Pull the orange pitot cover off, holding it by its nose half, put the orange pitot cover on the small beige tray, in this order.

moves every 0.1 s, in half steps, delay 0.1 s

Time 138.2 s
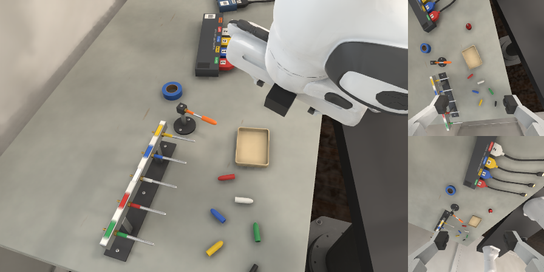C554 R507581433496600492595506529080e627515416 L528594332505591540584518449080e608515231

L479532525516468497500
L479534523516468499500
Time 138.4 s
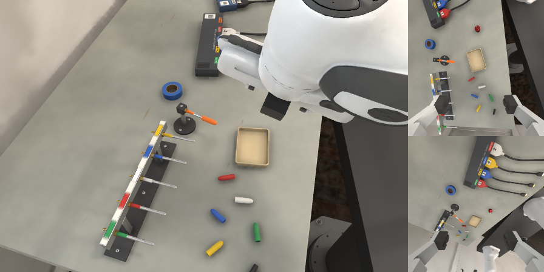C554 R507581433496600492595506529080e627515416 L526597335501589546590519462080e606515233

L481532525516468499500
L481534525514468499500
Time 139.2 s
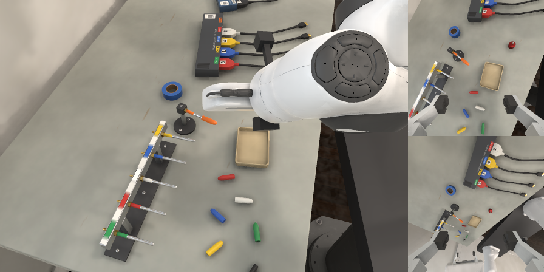C554 R507581433496600492595506529080e627515416 L517613345475579557597519516080e594516248

L481536523508466496500
L481536523508466496460
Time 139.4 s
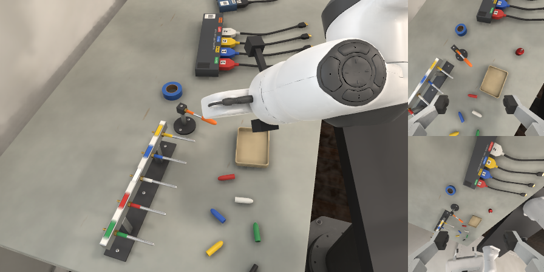C554 R507581433496600492595506529080e627515416 L514617347469577555594517530080e591517254

L481534519506468496460
L483536515502470496460e482528565
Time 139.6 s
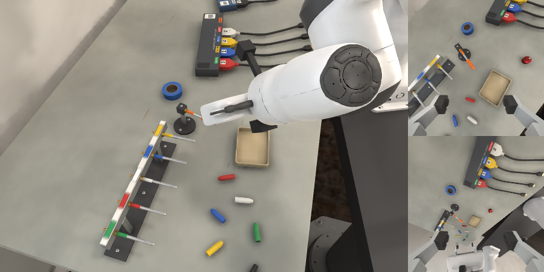C554 R507581433496600492595506529080e627515416 L512620350462576553589515542080e587520261

L487536517502472496460e502530570
L489536521504470494500e512534573
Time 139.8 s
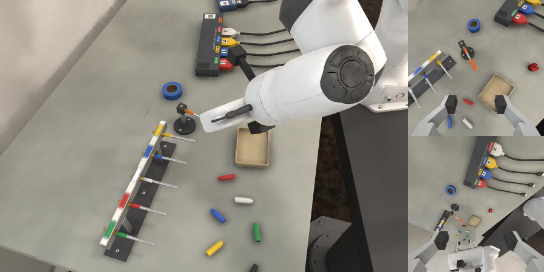C554 R507581432496600492595506529080e627515416 L510624352458576549584513552044e585522268

R500500500 L485536519506466494500e508538569
L485538519504466492500e501540562
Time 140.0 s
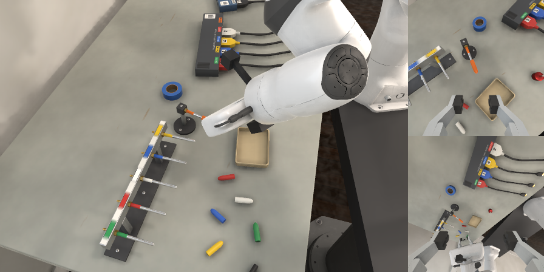C554 R507581433496600492595506529080e627515416 L509628354454576545577509563037e587526276

L487536521503468490500
L489536517503470490500
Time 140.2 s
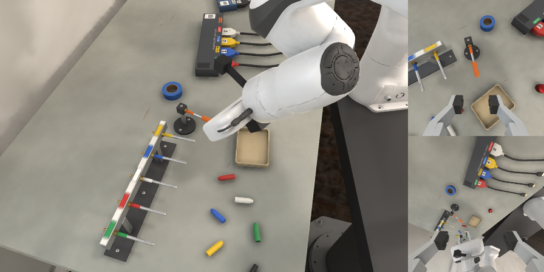C554 R507581433496600492595506529080e627515415 L508632356451577540569506572037e587530283

L485530513504472492500
L491526512502480492500
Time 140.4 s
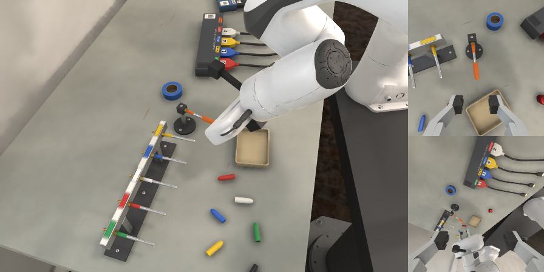C554 R507581433496600492595506529080e627515416 L506636358449579535560503580037e584534287

L491516510502486494500
L494508504
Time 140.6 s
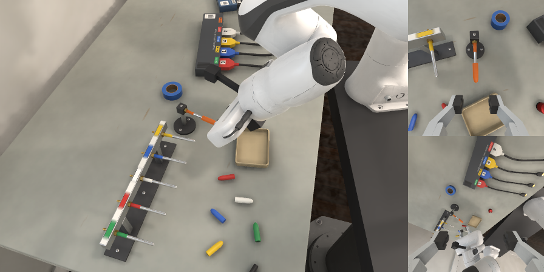C554 R507581433496600492595506529080e627515416 L505638359449580532554501584037e582538290

hold
L500498500500500500500
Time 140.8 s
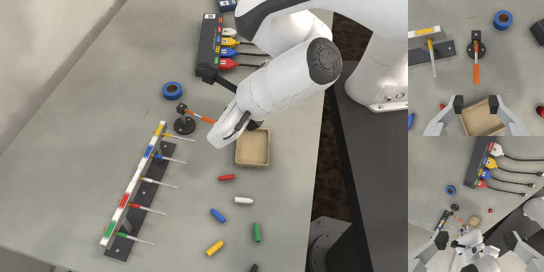C554 R507581433496600492595506529080e627515416 L505639360449580531552500585037e581539291

hold
hold
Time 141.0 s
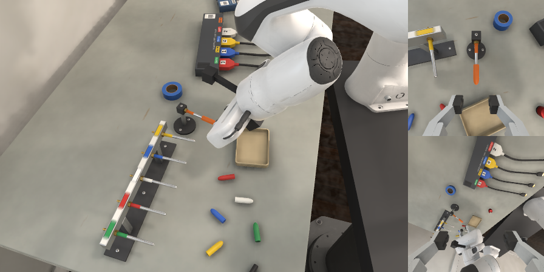C554 R507581433496600492595506529080e627515416 L504639360449580531552500586037e581539291

L490516507
L477532513
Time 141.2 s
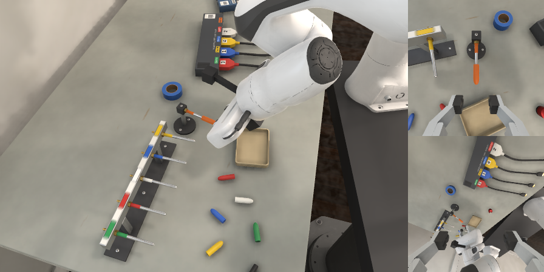C554 R507581433496600492595506529080e627515416 L504639360449580531552500585037e581539291

L475540513
L477532513
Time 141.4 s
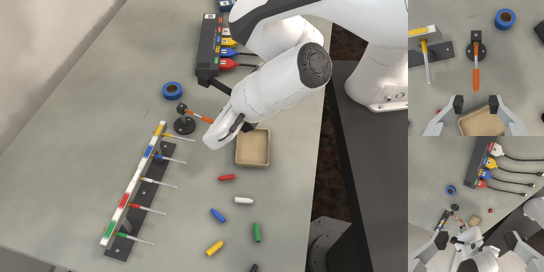C554 R507581433496600492595506529080e627515416 L501644361449580531552500586037e579542293

L485524511
L490514505
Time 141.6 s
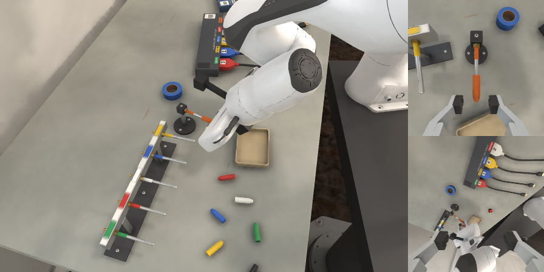C554 R507581433496600492595506529080e627515416 L499647363449580531552500585037e577545296

hold
hold
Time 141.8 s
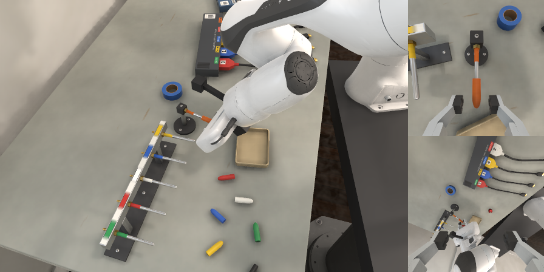C554 R507581433496600492595506529080e627515416 L498648363449580531552500585037e576547297

L500500500500498500463
hold
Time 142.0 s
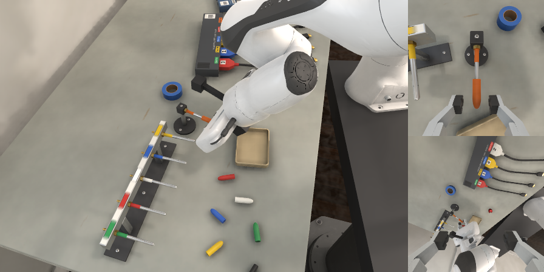C554 R507581433496600492595506529080e627515416 L498648363449580531552500586037e576547297

L500502500500500500500
hold
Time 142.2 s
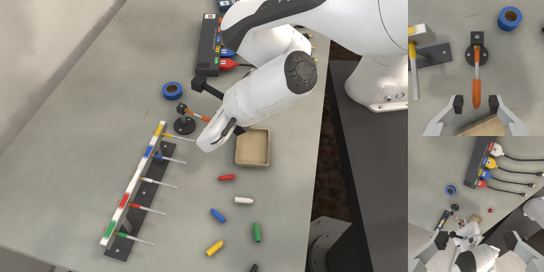C554 R507581433496600492595506529080e627515416 L498648363448580531551500586037e576547297

hold
hold
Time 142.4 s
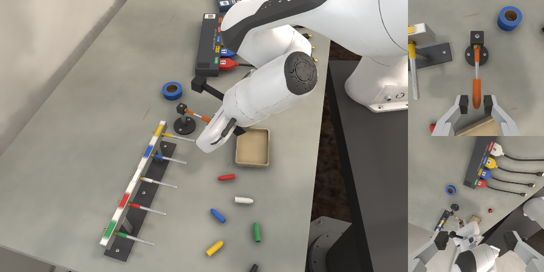C554 R507581433496600492595506529080e627515416 L498648363449580531552500586012e576547297

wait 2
L500500498
L506500494
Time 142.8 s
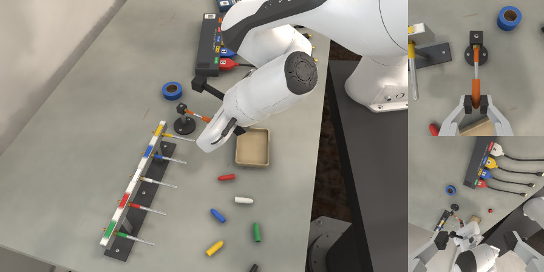C554 R507581433496600492595506529080e627515416 L498648363449580531552500586011e576547297

L513500491
L521500485
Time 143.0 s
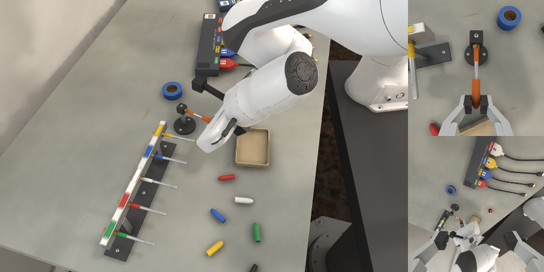C554 R507581433496600492595506529080e627515416 L499648363449580531552500586011e577547297

L527500483
L531500480
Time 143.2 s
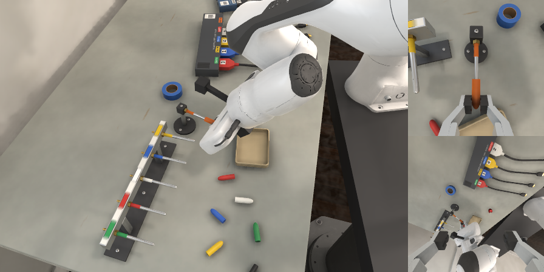C554 R507581433496600492595506529080e627515416 L501648362449580531552500586011e580545297

L533500480
L533498480
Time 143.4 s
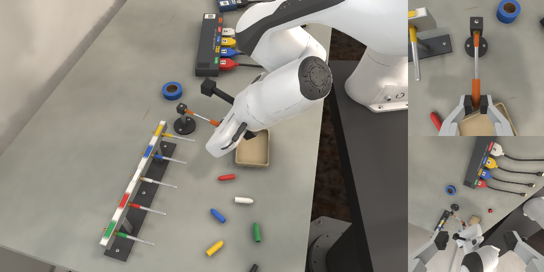C554 R507581433496600492595506529080e627515416 L504648360449580531552499586011e584543297

L537500480498500500500
L547508483496506496500
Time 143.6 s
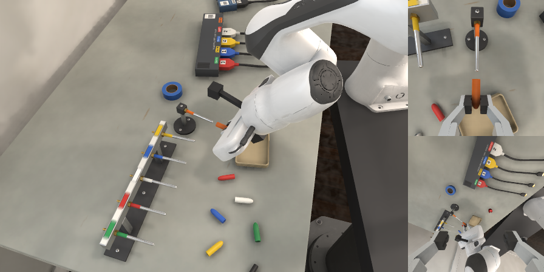C554 R507581433496600492595506529080e626515416 L508648357449580531551500586011e589542296

L557518485494512494500
L556530493492514492500
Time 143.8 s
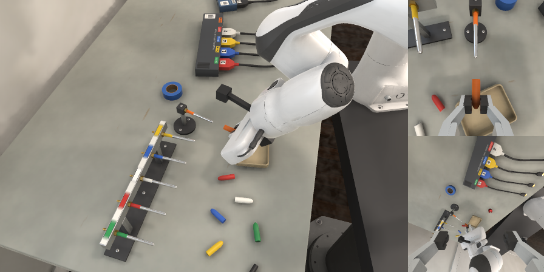C554 R507581433496600492595506529080e626515416 L513649355450581531553500585011e592540295

L552532499494512492500
L528522500496506494500
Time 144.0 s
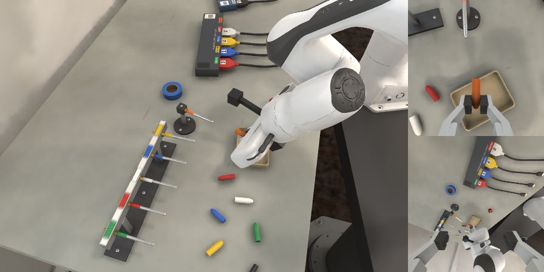C554 R507581433496600492595506529080e627515416 L520652354454583532558500582011e593539294

L510508501
hold
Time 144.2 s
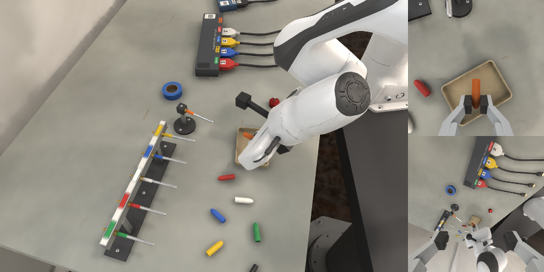C554 R507581433496600492595506529080e626515416 L523654354457584532560500580011e594539295

hold
L500514500
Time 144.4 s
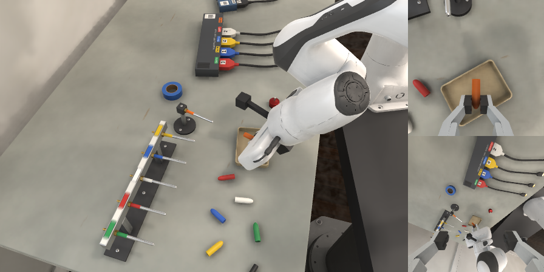C554 R507581433496600492595506529080e627515416 L523655354457585532560500580011e593539294

L498528500
L500530500
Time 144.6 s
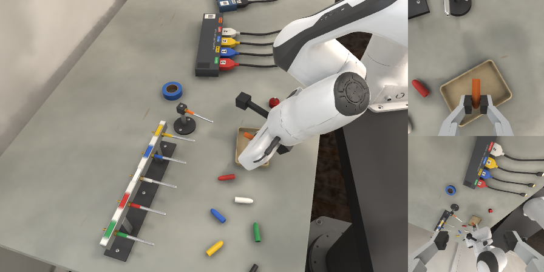C554 R507581433496600492595506529080e627515416 L523656354458585532560500580011e593540295

L500522502
L500518500
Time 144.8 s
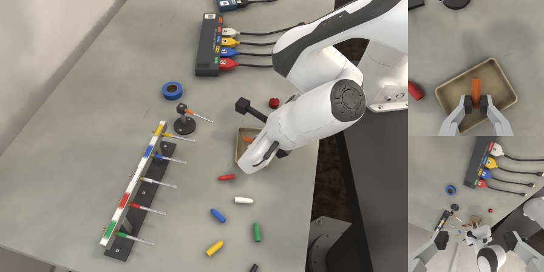C554 R507581433496600492595506529080e627515416 L523659354458585532560500580011e595542297

L500512500
L500504500
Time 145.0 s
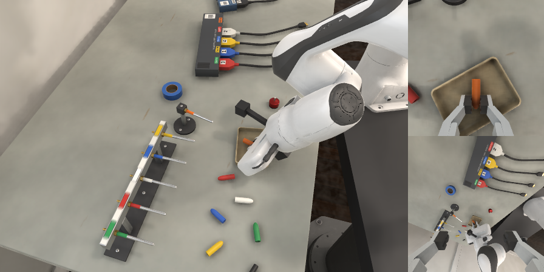C554 R507581433496600492595506529080e627515416 L523662354457585532560500580011e596544299

hold
hold
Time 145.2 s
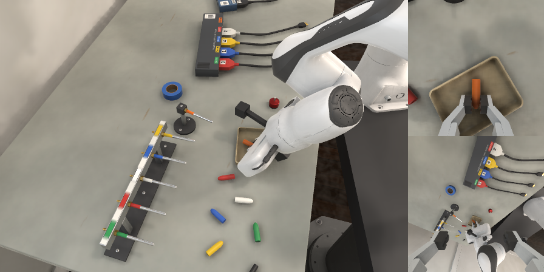C554 R507581433496600492595506529080e627515416 L523662354457585532560500580011e596544299

L500502500500500500515
hold
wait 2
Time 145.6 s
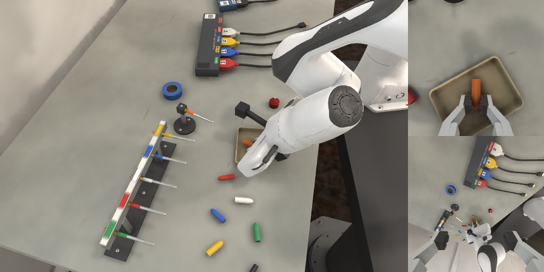C554 R507581433496600492595506529080e627515416 L523662354457585532560500580019e596544299

hold
hold
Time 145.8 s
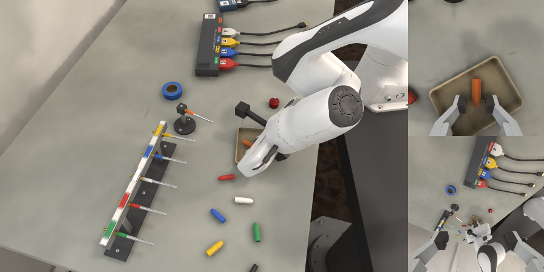C554 R507581433496600492595506529080e627515416 L523662354457585532560500580026e596544299

L502490498
L504472496
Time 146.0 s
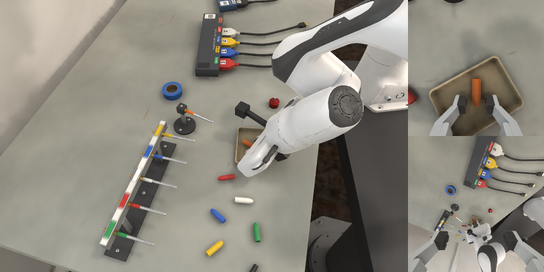C554 R507581433496600492595506529080e627515416 L523662354457585532560500580026e596544299

L508448494
L510426493
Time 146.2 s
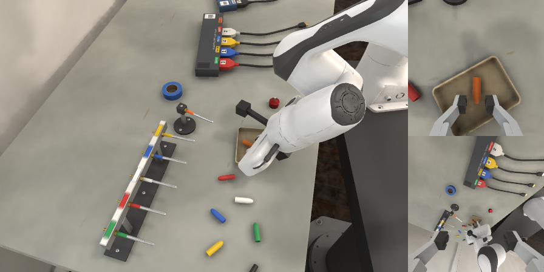C554 R507581433496600492595506529080e627515416 L524659354457585532560500580026e596542297

L513414491500500500540
L513412491500500500540
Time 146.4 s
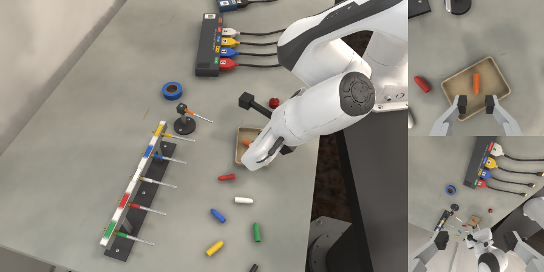C554 R507581433496600492595506529080e627515416 L525651353457585532560500580026e594537292

L511424491498500498540
L506440492498500498540e484476461
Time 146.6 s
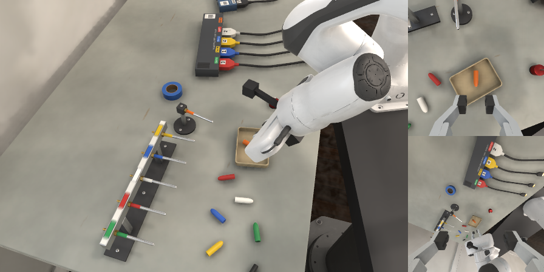C554 R507581433496600492595506529080e627515416 L526642352457584532560500580026e591531285

L504464494500500498540e497486478
L504486500500500498524e497494490
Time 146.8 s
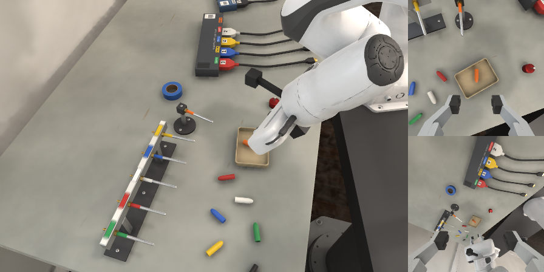C554 R507581433496600492595506529080e627515416 L527634351457585532560501580056e590528280

Le496500498
hold
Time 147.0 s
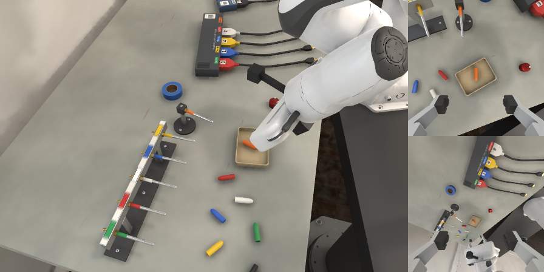C554 R507581433496600492595506529080e627515416 L528633351458585532561500580080e589527279

L502500500500500500500
hold
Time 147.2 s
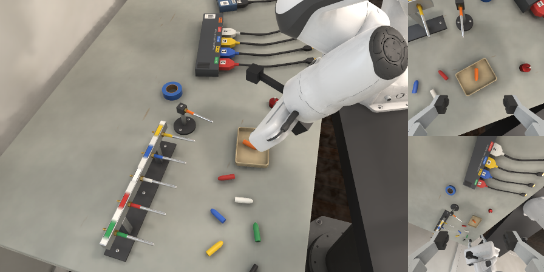C554 R507581433496600492595506529080e626515416 L528633351458585532560500580080e589527279

hold
hold
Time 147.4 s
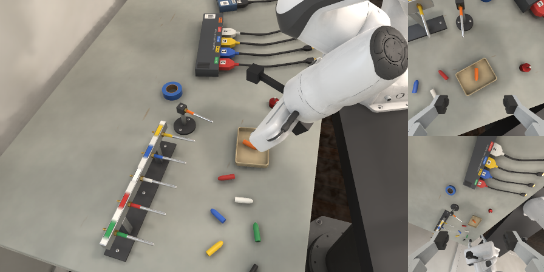C554 R507581433496600492595506529080e627515416 L528633351458585532560500580080e589527279

hold
hold
